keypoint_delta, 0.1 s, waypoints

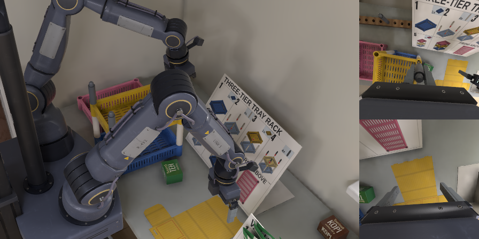R 171 1131 880, 0 100 0, 42 0 -91, 110. L 45 928 1192, 14 98 10, 57 0 -82, 22. Base. Camera 1238, 3 67 75, 100 -4 0

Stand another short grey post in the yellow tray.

R500500501 L500511501488499518513499482 B501500500
